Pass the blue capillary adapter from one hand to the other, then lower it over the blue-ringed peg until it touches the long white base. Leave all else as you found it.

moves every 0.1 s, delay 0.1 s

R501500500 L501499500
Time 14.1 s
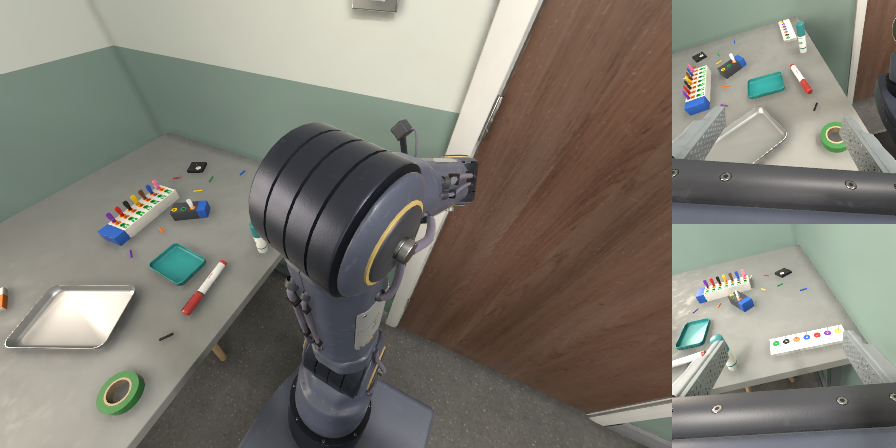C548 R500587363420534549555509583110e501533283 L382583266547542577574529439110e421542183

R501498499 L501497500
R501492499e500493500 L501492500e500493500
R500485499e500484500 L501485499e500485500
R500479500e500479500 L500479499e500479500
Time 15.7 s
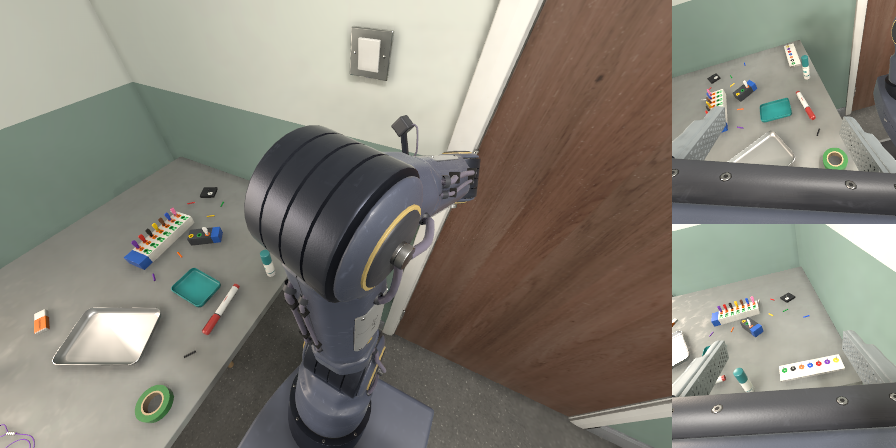C548 R500586363420534549555509583110e500533282 L382582266547542577574529439110e422541183

R501495500
hold
hold
hold
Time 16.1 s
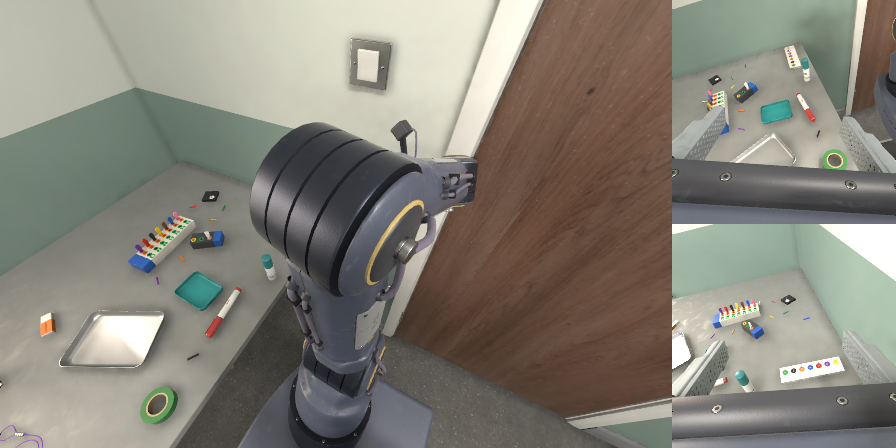C548 R500587363420534549555509583110e501533282 L382584266547542577574529439110e421542183

hold
R495511501501498497500
R488523503502496494494
R482534506503494491500
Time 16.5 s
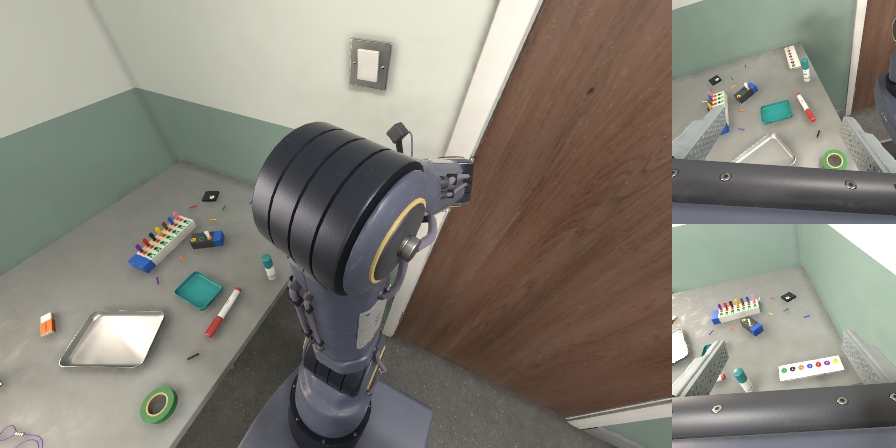C548 R497592364420537547552505585110e502532283 L382583266547542577574529439110e421542183

R477543508504492488488
R473546511505490485500
R470548513506488483492
R468546515507488482500
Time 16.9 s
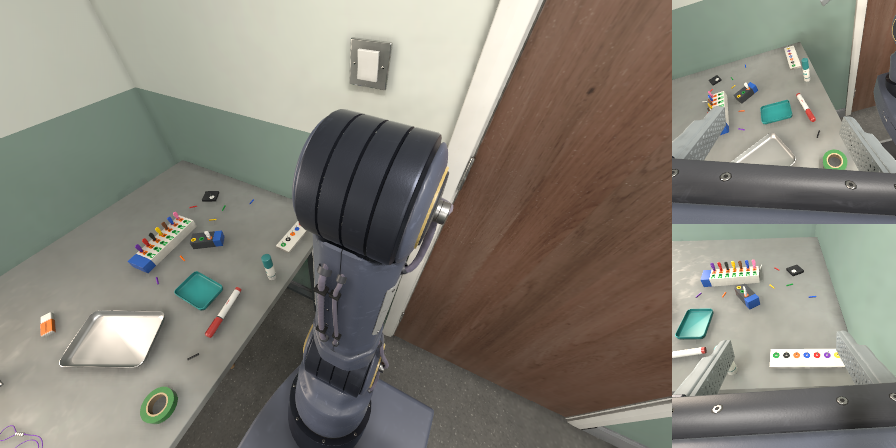C548 R485612369423550538538489592092e508533291 L382583266547542577574529439110e421542183

R467544518507487480493
R467537520507487479500
R466532522508486478494
R468525523508486479500
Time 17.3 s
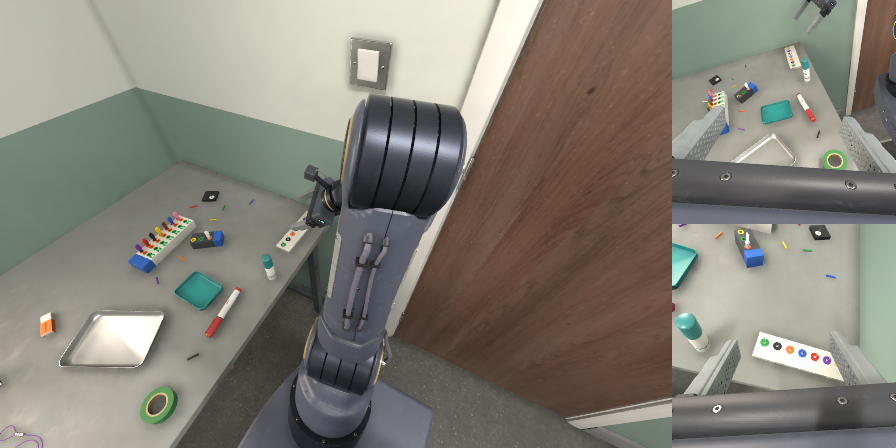C548 R470630378434569530512471595079e515535304 L382583266547542577574529439110e421542183

R469519524507486479493
R471512524507487480500
R472507525508488482493
R473504525507488482500
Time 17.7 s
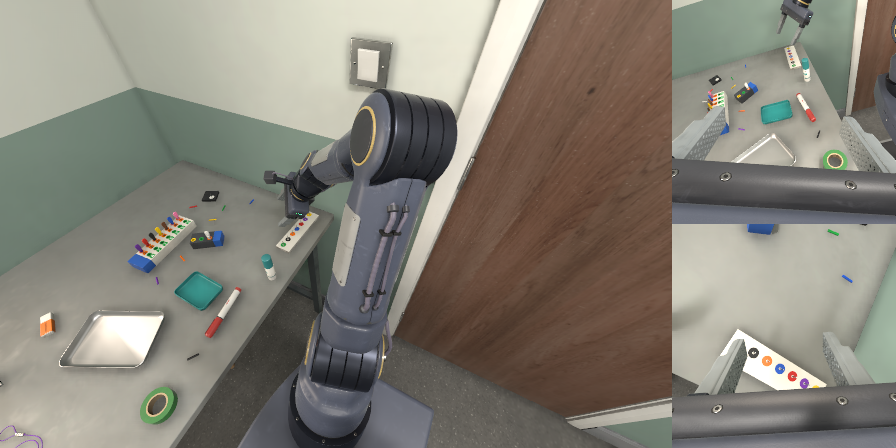C548 R457636388451583526483462591065e517540319 L382583266547542577574529439110e422542183

R472503527508487481494
R472501529508487479500
R473499529508486479493
R473499530508486479500
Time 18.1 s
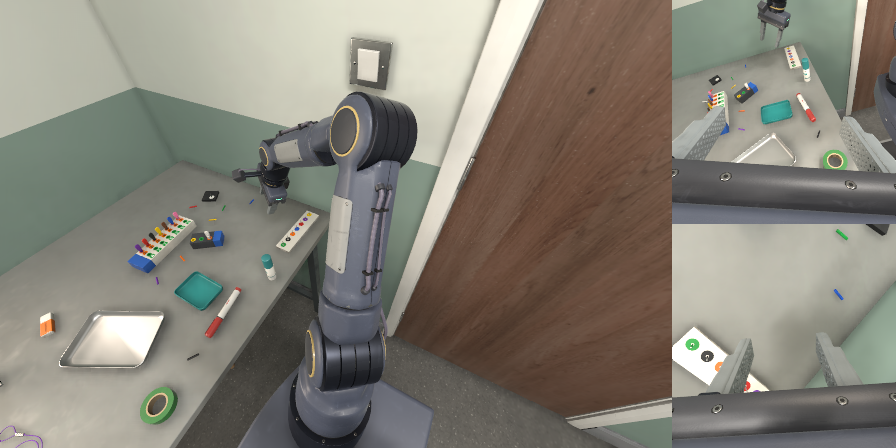C548 R444637400472592527454462580052e509547333 L383583266547542578574529439110e422541183

R474499530509486478494
R475500529509486478500
R477502528508486479496
R479507527508485479500
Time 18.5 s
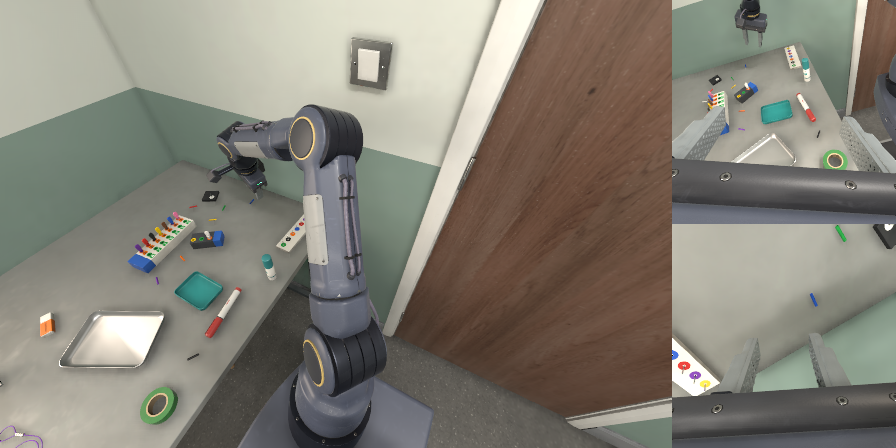C548 R433638413495594535427473563042e492557344 L383583266547542578574529439110e422541183

R482512525508485479500
R486517522508485479500
R490522519508486479500
R493526516506489484500 L501499499
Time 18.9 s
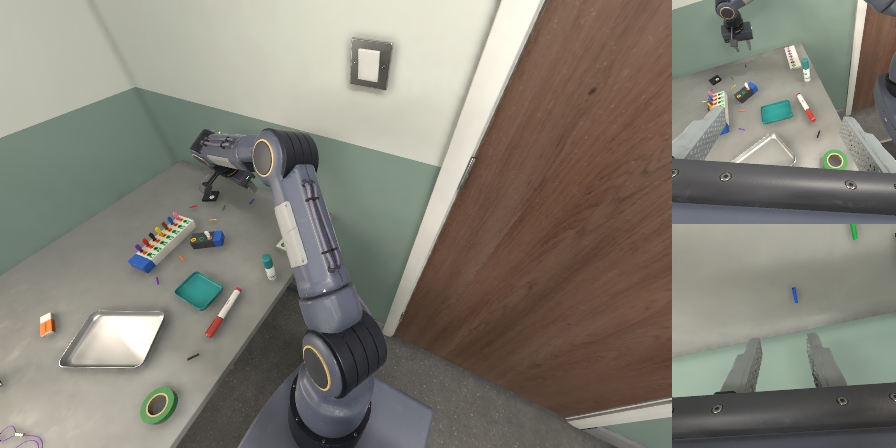C548 R426645423515587547410493543042e475569349 L383583266547542577574529439110e422541183

R493530513504493490500
R495527510502497496500
R496521506
R499512503
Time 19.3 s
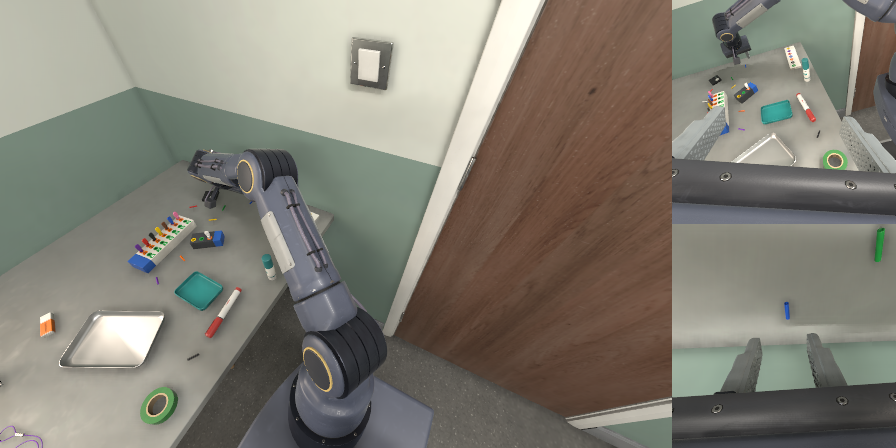C548 R423656428520584551407500537042e468578351 L383583266547542577574529439110e422541183

hold
hold
hold
hold
hold
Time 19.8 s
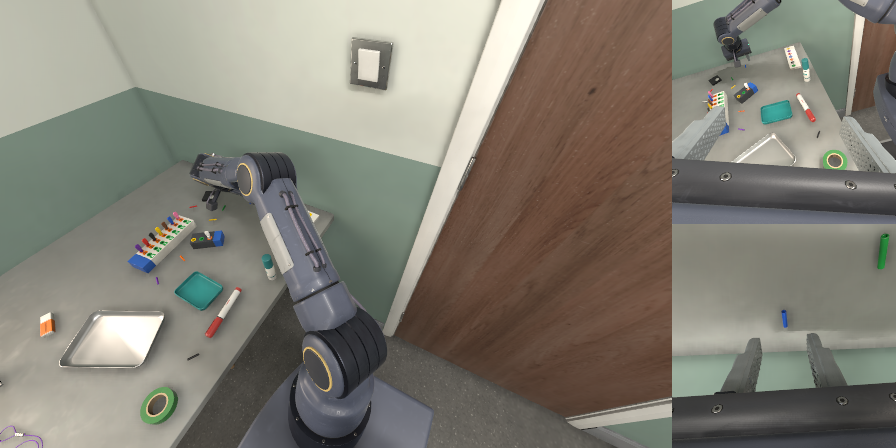C548 R423658428520584551407500537042e467579352 L383583266547542577574529439110e422541183

R501498499
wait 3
R501500500
R501502501500500500497
R501503502
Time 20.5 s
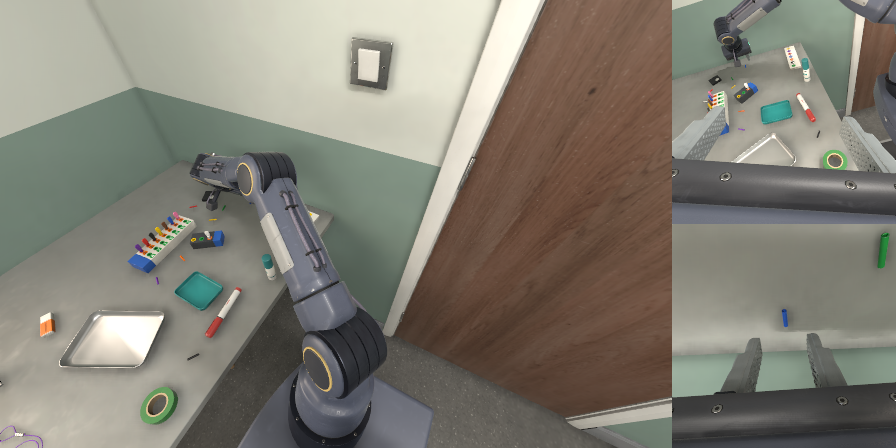C548 R423658428520584551407500537042e467580352 L383583266547542577574529439110e422541183

R501503503
R502503503
R502503503
R501503503500499500490
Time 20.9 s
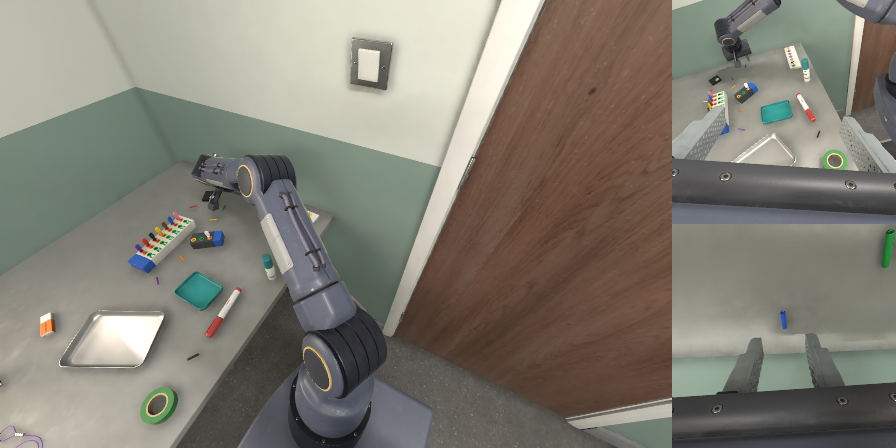C548 R424660430520584550407500537039e467581353 L383583266547542577574529439110e422541183

R501503503500499500485
R501503502
R502503502500500500496
R502503502
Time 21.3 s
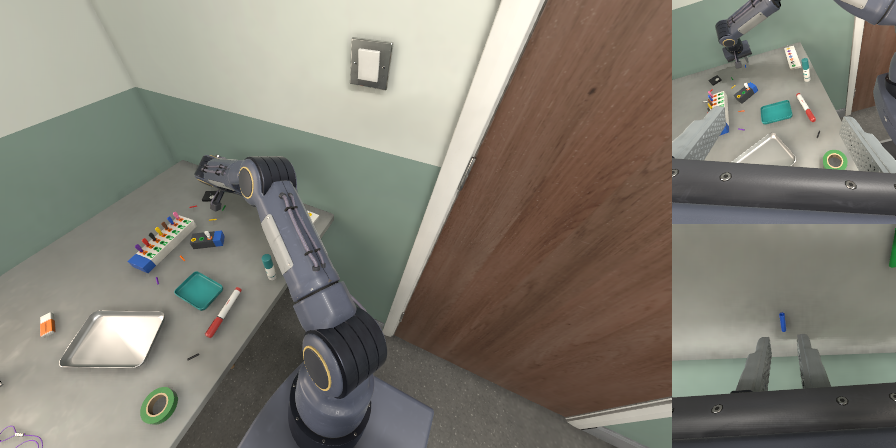C548 R424662431520584550407500536020e467583353 L383583266547542577574529439110e422541183

R501503502
R500503501
R501503500
R501502500
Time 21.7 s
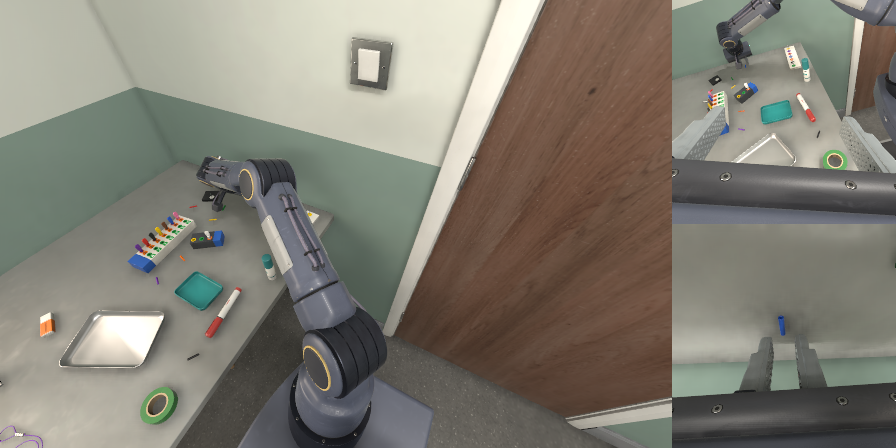C548 R424663432520584550407500536020e466584354 L383583266547542577574529439110e422541183

R501502500
R501502499
R501501499
R500501499
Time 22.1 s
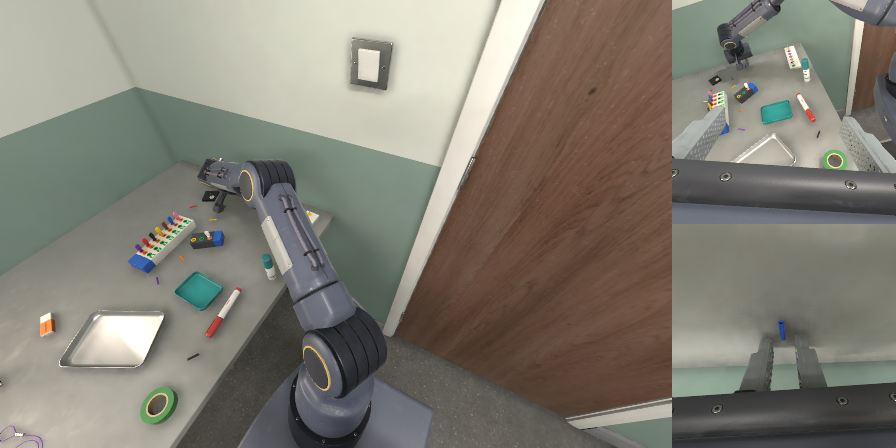C548 R424665433520584551407500536020e466585354 L383583266547542577574529439110e422541183

R500502499
R501499499
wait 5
R500498499
R500498499500500500479
hold
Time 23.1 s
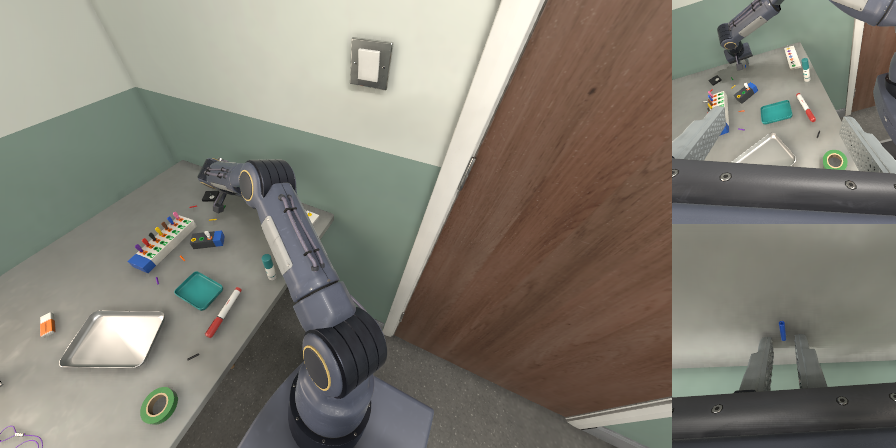C548 R424664432520584550407500537020e466585354 L383583266547542577574529439110e422541183

hold
hold
hold
hold
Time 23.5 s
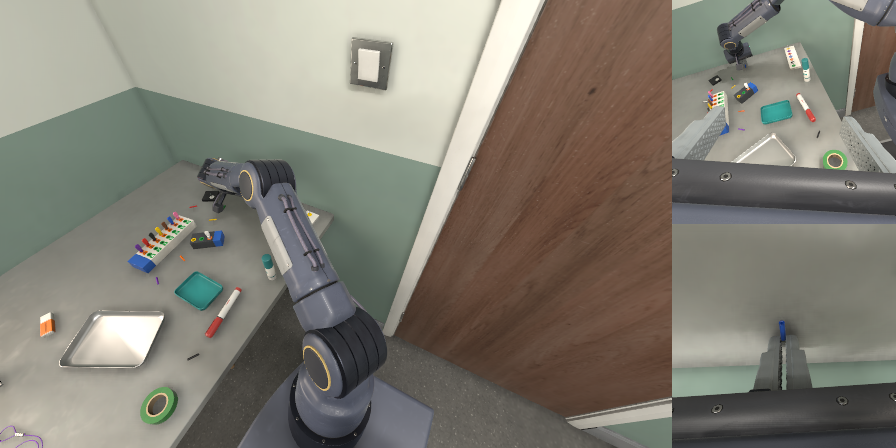C548 R424664432520584550407500536004e466585354 L383583266547542577574529439110e422541183

R501498499
R501495499
R501491500
R500485499
R500479499
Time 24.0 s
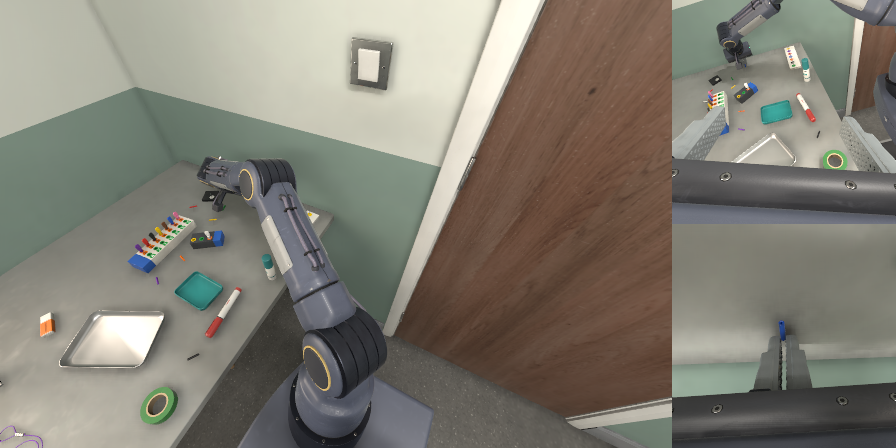C548 R424662433520584550407500536004e467583353 L383583266547542577574529439110e422541183

R501475499
R501476499
R500485499
hold
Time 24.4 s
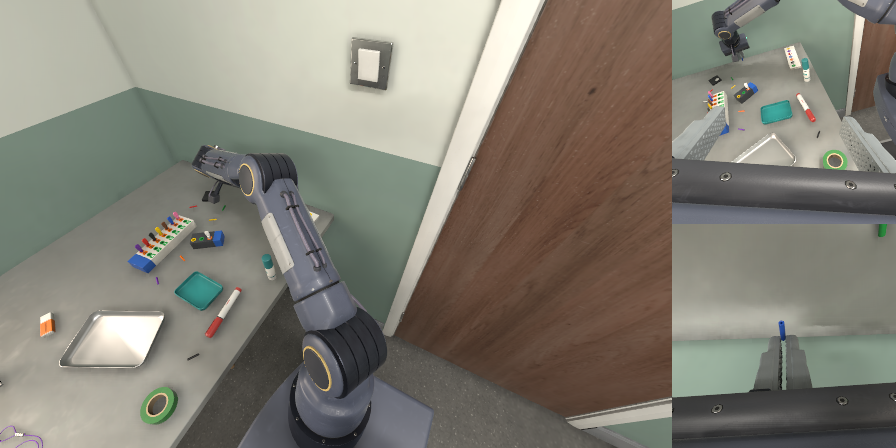C548 R424652432520584550407500536004e468579352 L383583266547542577574529439110e422541183

hold
R501499499
R501497498 L501500500500500500493
R500488493 L504502508499500500500
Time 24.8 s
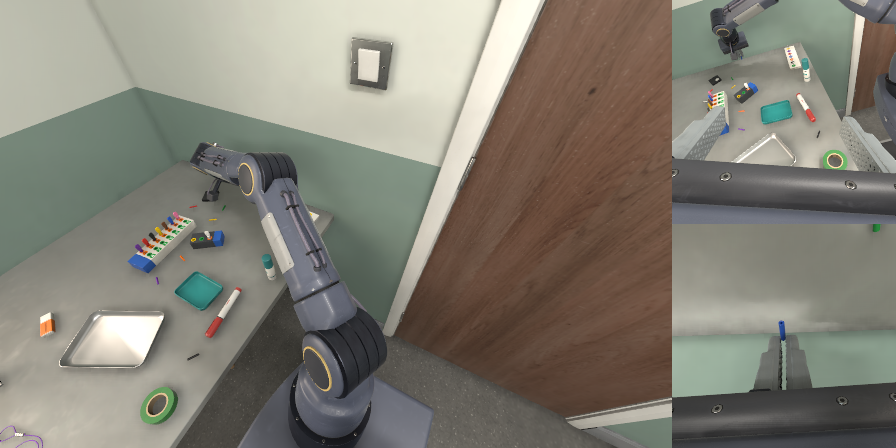C548 R424652432520584550407500536004e468579352 L383583266547542577574529439110e422541183

R499478485498501502500 L507505518498500501481
R497469474492502506500 L509507527496501501500
R494464464486503510500 L511509533495501501483
R493467454482504513500 L511511536495500501500
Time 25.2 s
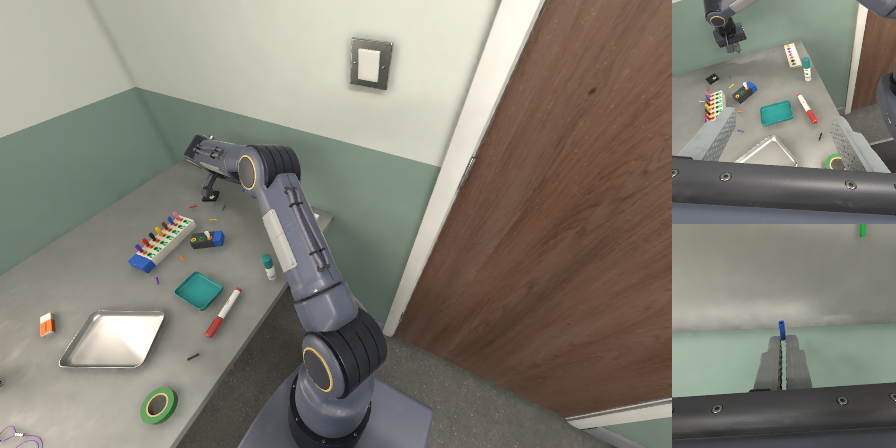C548 R423642424515589544408497538004e473570348 L386586275548546575573526437084e420542187

R492474446481505514500 L511511536495500501486
R490481439481505514500e526479493 L511511537494500501500
R490488436480504514500 L510511536494500502487
R490493435480504514500 L510512534495500502500
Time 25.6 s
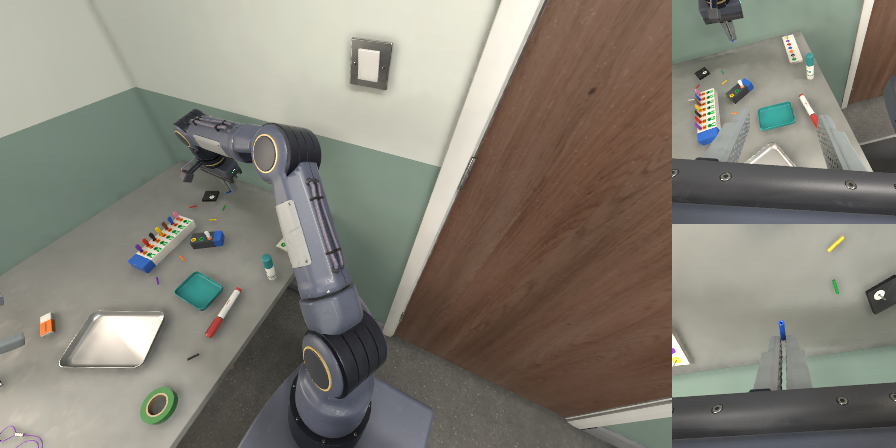C548 R419632401498598518412490546004e485560345 L390591292548553570573522435057e416543197

R490495436480505514500 L510513532495500501486
R489496435480505515500 L510514531495501501500
R489497435480504515500 L510516530495501501486
R489497434480504515500 L511519528494500501500
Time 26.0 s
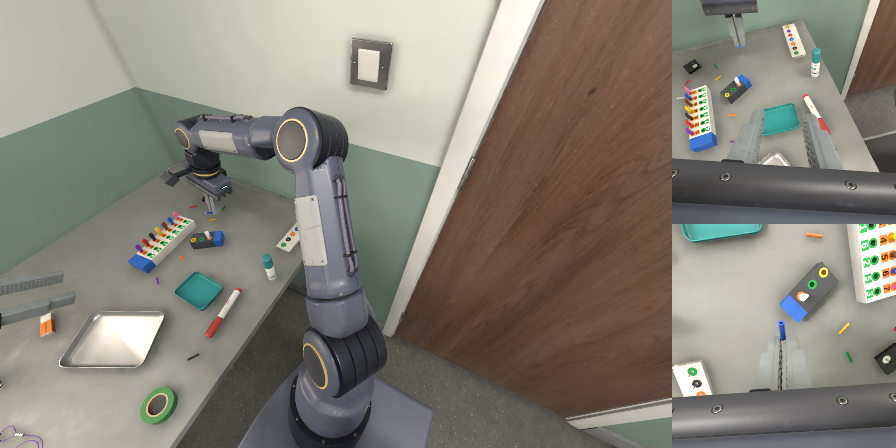C548 R414630373477597490418486555004e495553340 L394597306547559565571517432030e413546208

R490496436480505514500e522494495 L512522526494500501496
R490496435480505515500 L514525523495500501500
R490496438481504514500 L514527519495500502500
R491496447484503512500 L512524514496500501500
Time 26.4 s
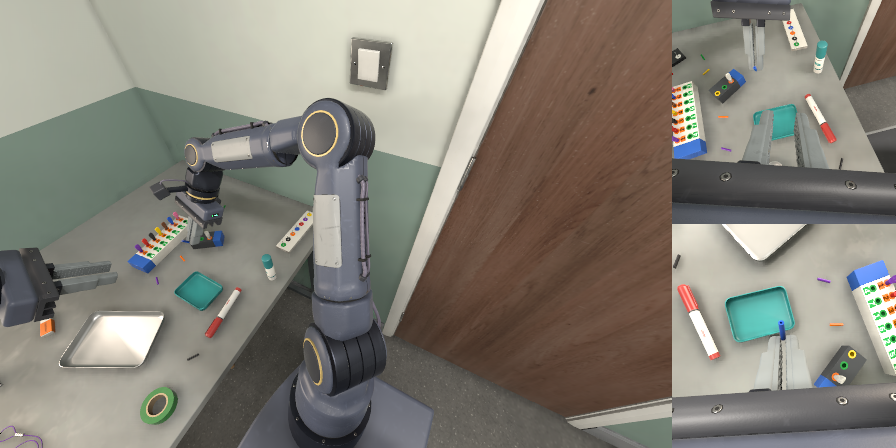C548 R410629346456583466425486564004e503550337 L399608317547565559571512431020e412549219

R493497457487503510500 L510520511
R495497466489503508500 L508516508
R497498477493502506500 L506510505
R499499488496501503500 L503504502
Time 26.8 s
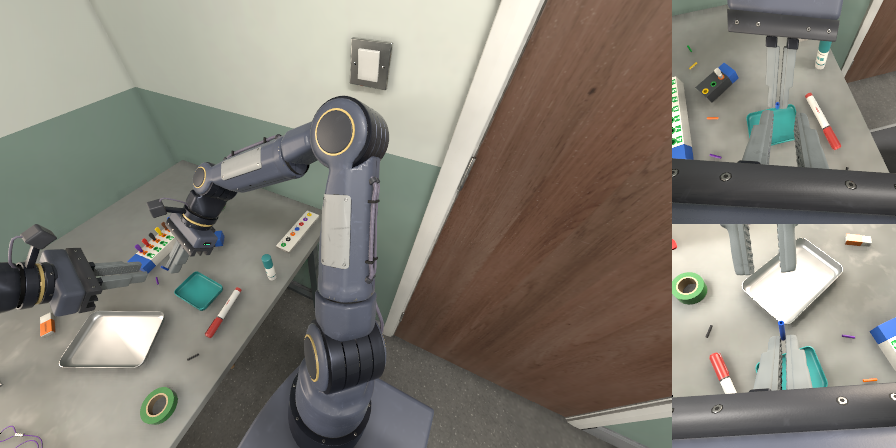C548 R407628329444569455429489570004e506550337 L403616322547567558571511430020e411551223

hold
hold
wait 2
L501499498
hold
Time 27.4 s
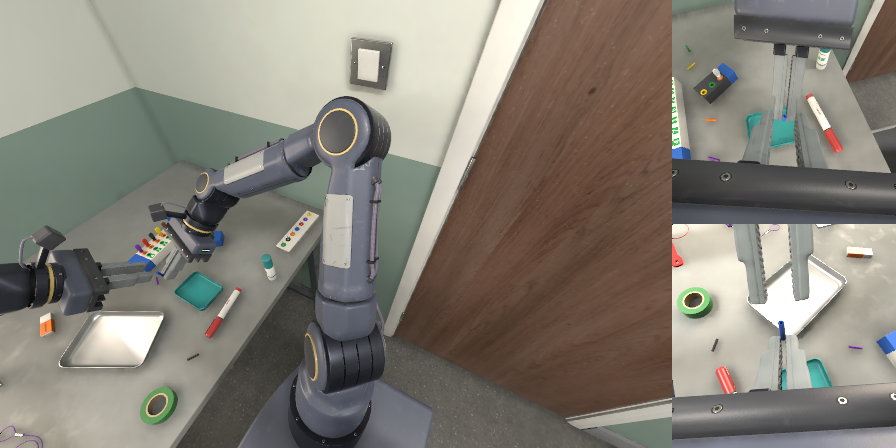C548 R406628327443567453430489570004e506550337 L404617323547567558571511430020e411551224

L501498498
hold
hold
hold
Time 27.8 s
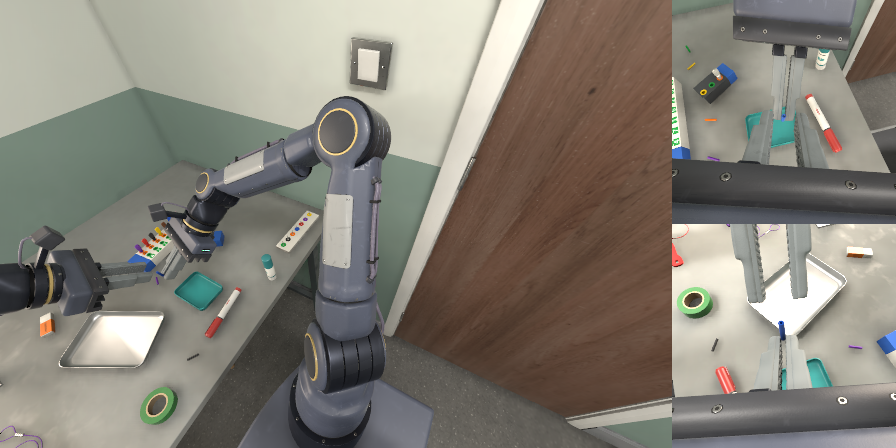C548 R406628327443567453430489570004e506550337 L404617323546567558571511430020e412551223

B500499496
B501498484
B502496467
B503494452
R501499500 B504493442
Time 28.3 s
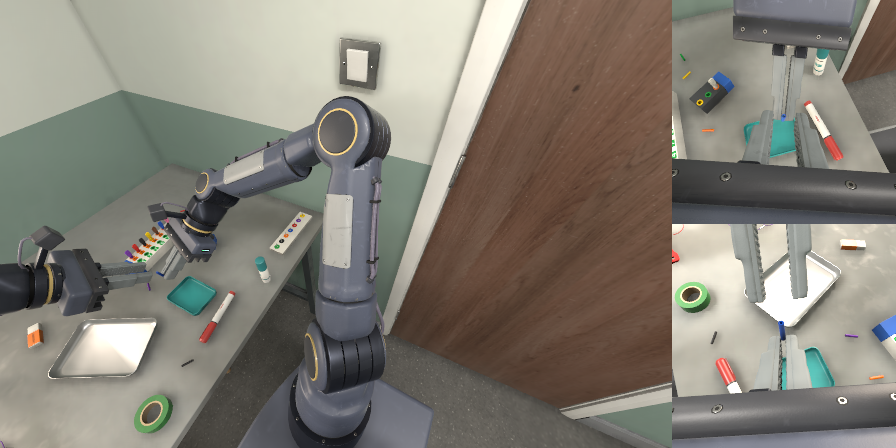C548 R406628327443568453430489570004e508550338 L404617323547567558571511430020e412551226

B504492434
B504491434
B503492438
B503494447
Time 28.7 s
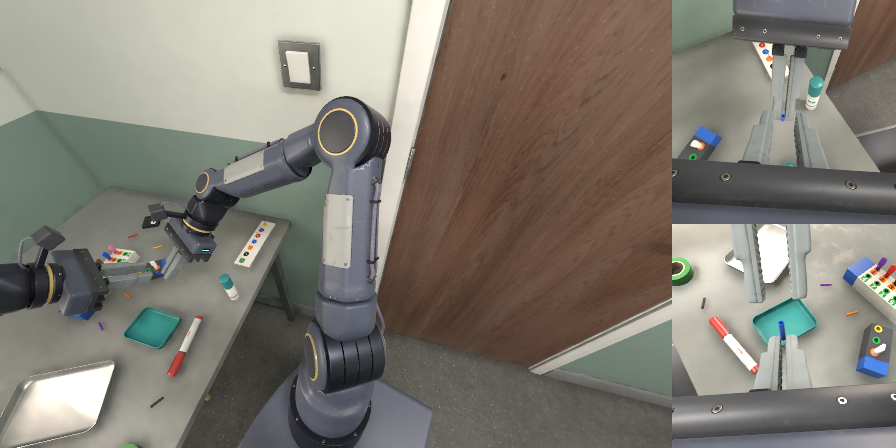C548 R406628327443567453430489570004e509550337 L404617323547567558571511430020e411551225

B502495461
B501497478
hold
hold
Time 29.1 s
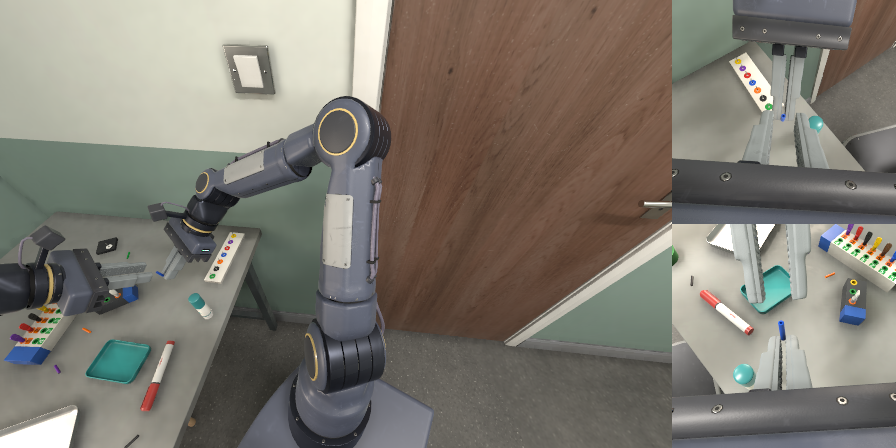C548 R406628327443567453430489570004e506550337 L404617322546567558571511430020e411551223

hold
hold
L502502501500500500497
L504506503501500499494
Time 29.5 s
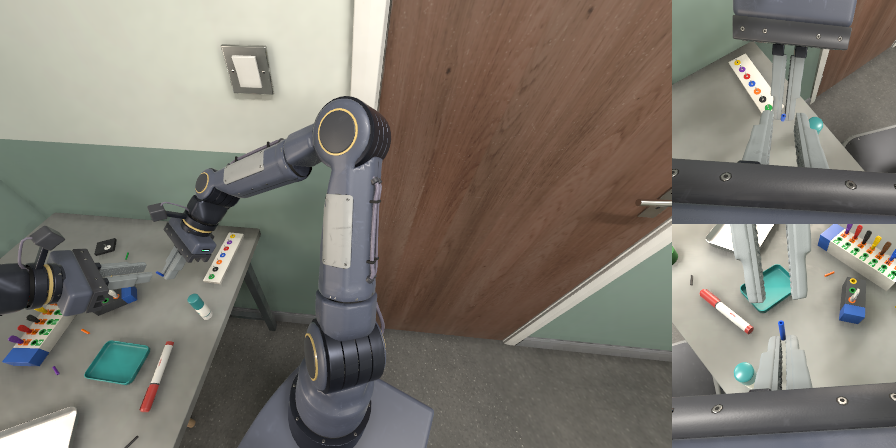C548 R406628327443567453430489570004e506550337 L404617323546567558571511430020e412551224

L506509505
L506510506501500499500
L506507505
L503504502
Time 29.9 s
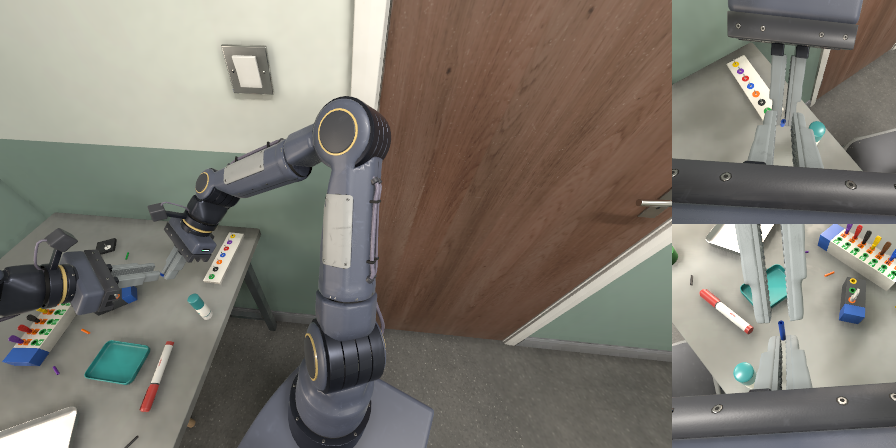C548 R406628327443567453430489570004e506550337 L406621325548566558571511430014e410553226

hold
hold
L501499499500500500486
hold
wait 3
